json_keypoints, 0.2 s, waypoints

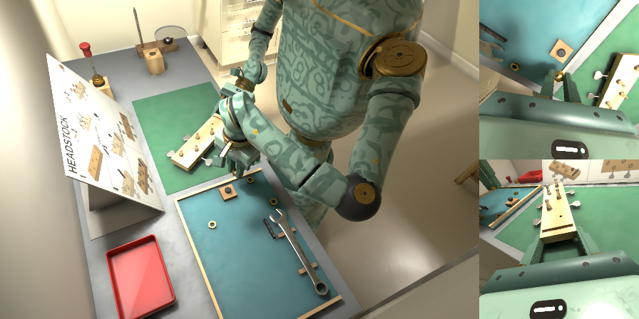R 354 -63 25, 79 51 -34, 55 -84 0, 63. L 424 185 90, 0 1 -100, 39 -92 -1, 18. Base. Camera 642 603 751, -29 -54 -79, -90 42 5
{"right": {"points": [258.8, -125.0, 65.5, 330.9, -28.8, 24.7, 376.1, -98.2, 25.0]}, "left": {"points": [423.6, 184.3, 210.1, 431.1, 167.7, 90.0, 416.3, 202.8, 90.2]}, "base": [0.0, 0.0, 0.000]}

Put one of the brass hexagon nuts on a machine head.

{"right": {"points": [258.8, -125.1, 66.1, 333.4, -33.0, 25.1, 373.2, -94.0, 25.2]}, "left": {"points": [451.1, 149.4, 210.1, 460.8, 146.6, 90.1, 442.1, 153.7, 90.1]}}
